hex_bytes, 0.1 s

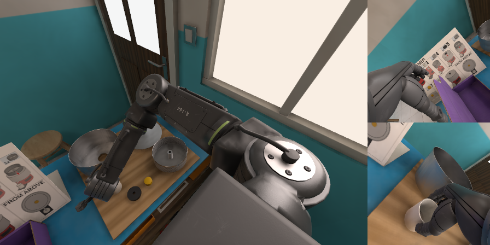R -293 597 220, 1 100 0, -61 0 79, 52, tips 13 10 105, 17 77 107, 3 72 106, -10 72 102, -24 87 86. L -526 301 -62, 0 100 0, 73 0 -68, 81, tips 13 10 103, 18 -89 104, 3 -90 105, -11 -90 102, -24 -88 86. Base. Head -47 47. Camera 665, 0 73 68, 100 0 0

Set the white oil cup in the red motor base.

7AB7C47297FA80A8468A4800800800800800800800800800800800800800800800800800800800800800000800800800800800800800800800800800800800800800800800800800800
